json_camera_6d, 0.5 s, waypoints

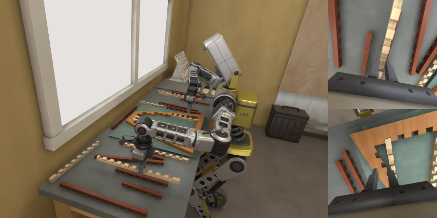R 175 10 1434, -8 91 41, -30 37 -88, 25. L -92 254 874, -8 90 43, 30 -39 87, 15. Base. Camera 670, 8 -90 -42
{"right": {"position": [0.175, 0.010, 1.434], "rotation": [0.950, 0.196, -0.244, -0.302, 0.374, -0.877], "gripper": 0.025}, "left": {"position": [-0.092, 0.254, 0.874], "rotation": [-0.950, -0.199, 0.242, 0.303, -0.389, 0.870], "gripper": 0.015}, "base": [0.000, 0.000, 0.000]}

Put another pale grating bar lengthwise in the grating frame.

{"right": {"position": [0.140, -0.077, 1.608], "rotation": [0.950, 0.193, -0.245, -0.302, 0.375, -0.876], "gripper": 0.025}, "left": {"position": [-0.045, 0.169, 1.034], "rotation": [-0.949, -0.213, 0.233, 0.310, -0.482, 0.820], "gripper": 0.001}, "base": [0.000, 0.000, 0.000]}
